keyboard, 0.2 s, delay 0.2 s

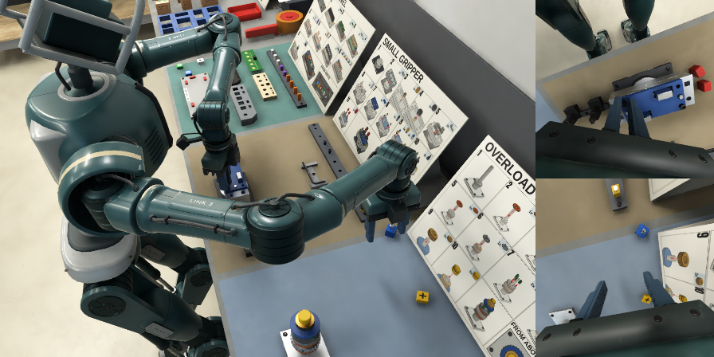R 197 830 681, 0 100 -1, 97 0 26, 63. L -166 844 872, 1 100 -1, 30 1 96, 13. Base. Camera 938, -5 69 72, 100 7 0

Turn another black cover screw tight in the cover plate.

L> d1 s2 q26
